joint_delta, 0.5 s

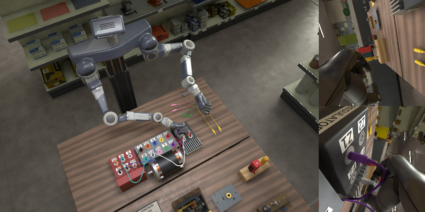R joints -6 56 -85 58 -6 -25 3, 608 186 94, 87 1 -50, 0 100 1, 2, tips 18 35 106, 18 57 108, 6 46 62, -10 43 56, -22 42 51. L joints 82 70 -101 106 10 -43 -1, 551 419 202, 49 69 -53, -82 57 0, 15, tips 17 -26 107, 17 -67 107, 6 -43 74, -10 -40 66, -21 -39 59. Torso joints 670. Base. Camera 1184 -221 1587, -50 21 -84, 46 88 -5

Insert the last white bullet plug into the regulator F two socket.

R498495511490487513506498t501508496i501492496m500500500r500500500l501499500 L500500500500500500500501t500500500i500500500m500500500r500500500l500500500 B500500500
